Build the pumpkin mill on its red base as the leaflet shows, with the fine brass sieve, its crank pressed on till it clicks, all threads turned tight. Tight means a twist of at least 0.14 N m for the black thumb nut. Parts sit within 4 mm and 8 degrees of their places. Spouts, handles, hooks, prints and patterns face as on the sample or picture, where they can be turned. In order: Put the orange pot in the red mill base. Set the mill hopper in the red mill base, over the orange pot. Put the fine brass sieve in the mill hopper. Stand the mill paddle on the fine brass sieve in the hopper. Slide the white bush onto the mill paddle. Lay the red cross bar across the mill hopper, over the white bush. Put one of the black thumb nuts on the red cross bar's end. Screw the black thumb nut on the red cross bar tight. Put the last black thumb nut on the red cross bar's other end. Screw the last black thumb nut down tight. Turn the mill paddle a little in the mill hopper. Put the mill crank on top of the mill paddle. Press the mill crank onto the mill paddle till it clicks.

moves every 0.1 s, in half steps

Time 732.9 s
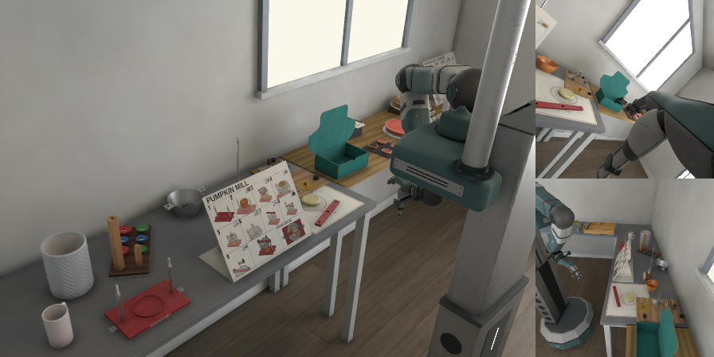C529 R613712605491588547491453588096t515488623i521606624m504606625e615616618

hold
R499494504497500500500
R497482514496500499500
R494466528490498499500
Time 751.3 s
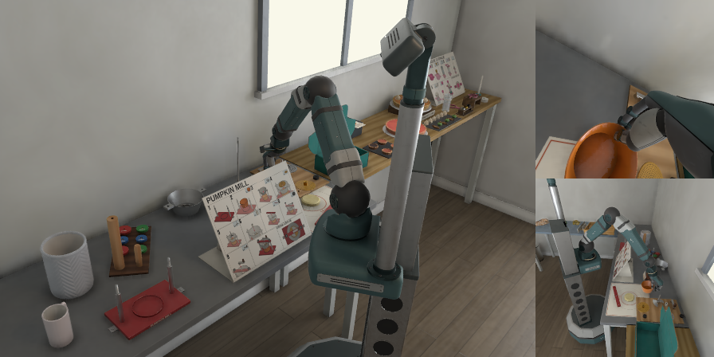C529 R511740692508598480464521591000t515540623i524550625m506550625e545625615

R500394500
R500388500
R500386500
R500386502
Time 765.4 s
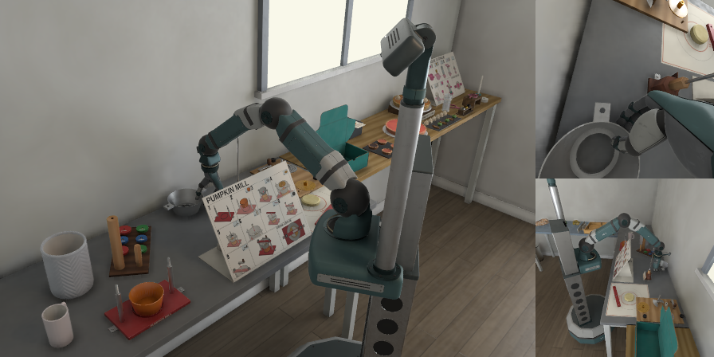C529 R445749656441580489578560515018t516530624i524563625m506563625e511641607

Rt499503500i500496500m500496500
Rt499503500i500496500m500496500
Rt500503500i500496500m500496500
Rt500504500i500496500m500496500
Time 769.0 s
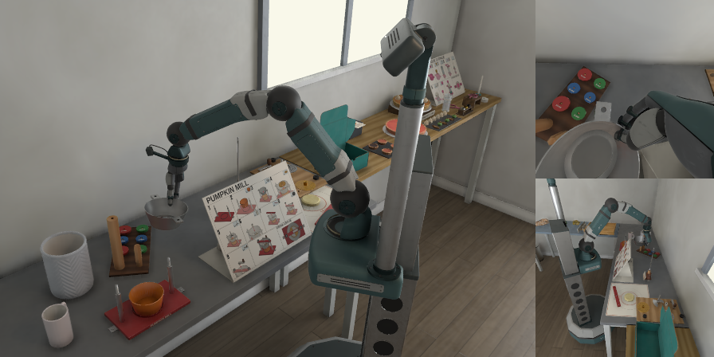C529 R427714593493581442493557582000t515541623i523551625m505551624e516622578

R471482420504450501500
R473484419504450501500t505535480m499482489
R473484418505450503500
R473484418505448503500
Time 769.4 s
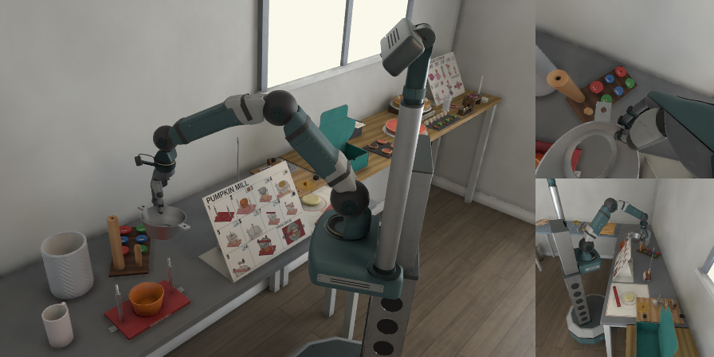C529 R422711576513583446461554575000t515541623i523551625m506551625e513623572

R475484417505448503500
R475484417505450503500
R475482415505450503500
R475484415505450503500
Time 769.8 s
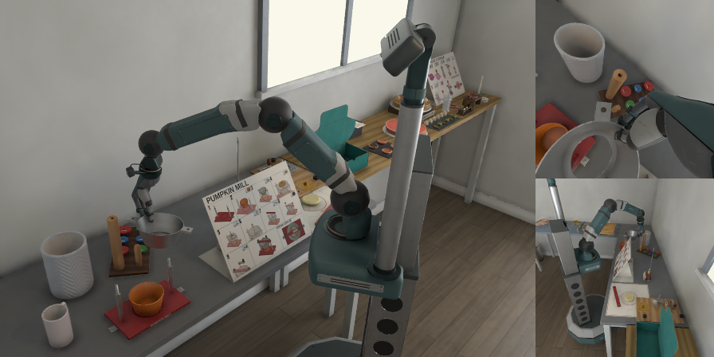C529 R417708559530586458434550556000t515541623i523551625m506551625e509625565

R475484415505450503500
R474484413505450503500
R476484413505450505500
R476486413505450505500
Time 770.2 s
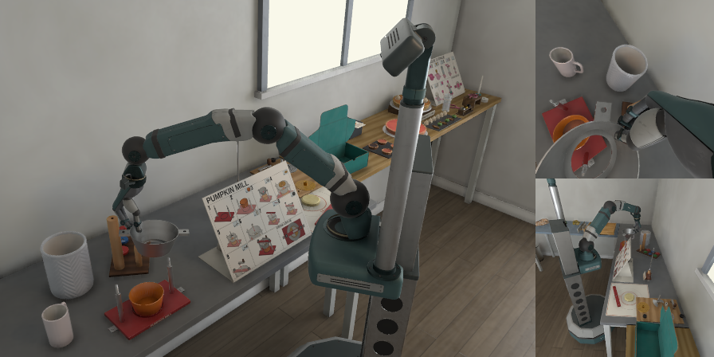C529 R412705542540588476416546529000t515541623i523551625m506551625e504630558

R476486413507450503500
R476492413507450503500
R478516414505452505500
R481542420505456505500
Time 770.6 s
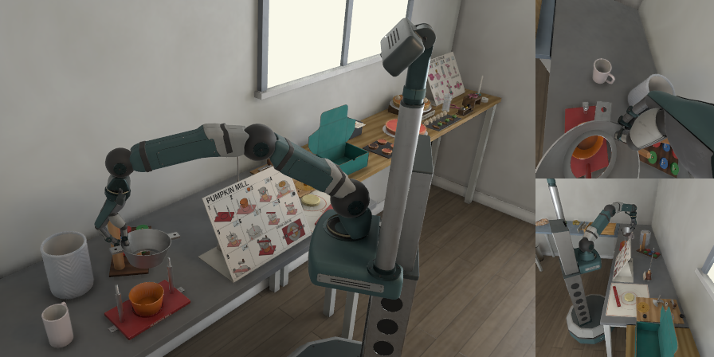C529 R407707524542590496409542499000t515541623i523551625m506551625e498639549

R487566441505468503500
R492576467502482502500
R498562486
R501542494
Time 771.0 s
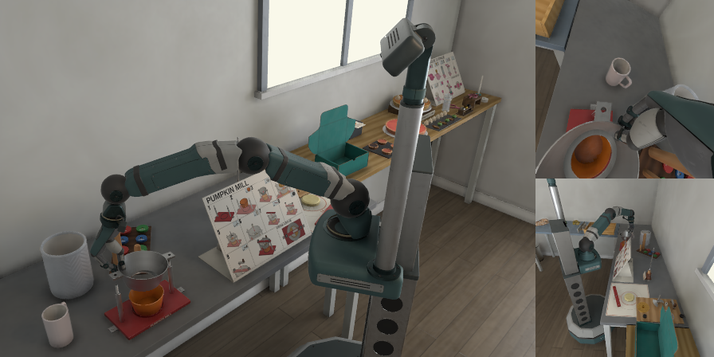C529 R405721518541591502410541488000t515541623i523551625m506551625e494646545

R502520498500500500500
hold
hold
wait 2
R498502500501498496500
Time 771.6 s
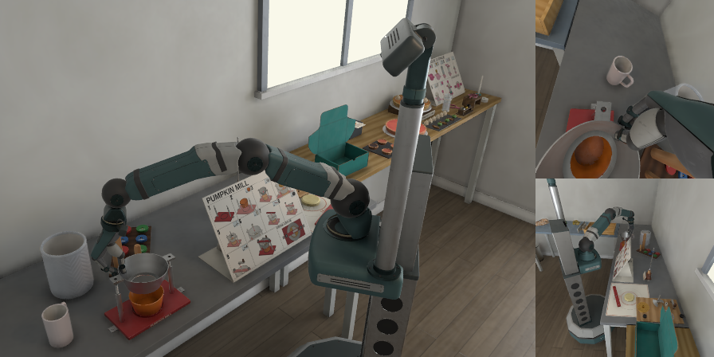C529 R405723518541591503410541488000t515541623i523551625m506551625e494647545

R498504498503496491500
R498506498502496489500
R500504498503496491500
R500502500
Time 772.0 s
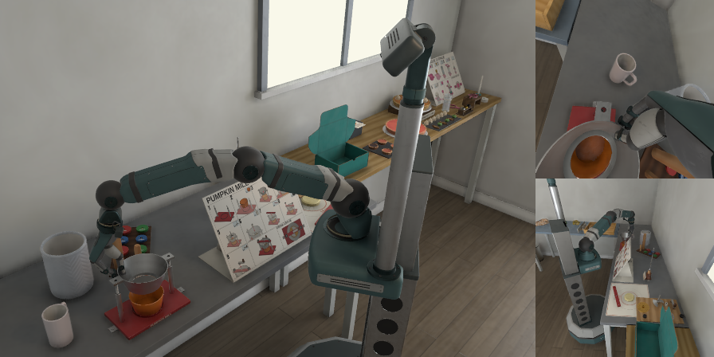C529 R405724518547588506413547486000t515541623i523551625m506551625e491653544

hold
hold
hold
hold
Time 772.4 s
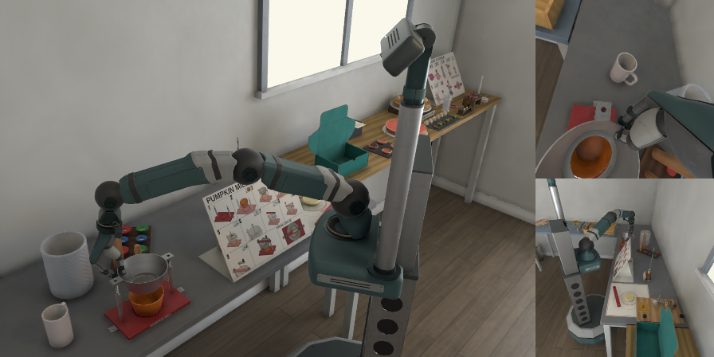C529 R405724518547588506413547486000t515541623i523551625m506551625e491654544

R502504500501500496500
R502510500
R500516500501500496500
R500518502
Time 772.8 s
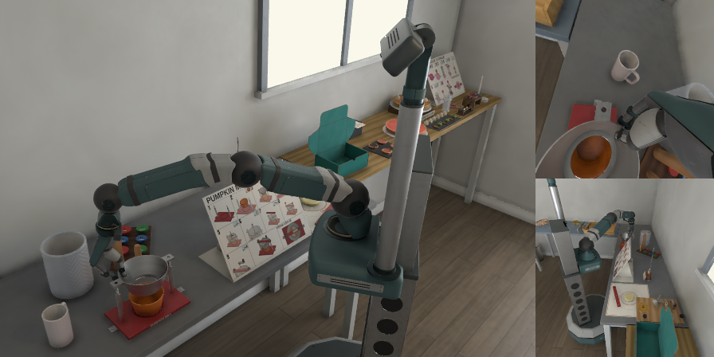C529 R405726518549587506414549486000t515541623i523551625m506551625e490656543

R500520502
R500520500
R502520500m498481488
R502518500
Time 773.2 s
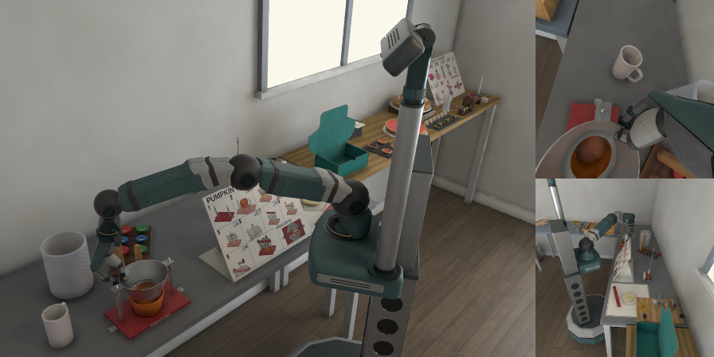C529 R405731518549587506414549486000t515541623i523551625m506551625e489658543

hold
hold
R500498500
hold
R500500500500500500500t503527487i496486493m499485491
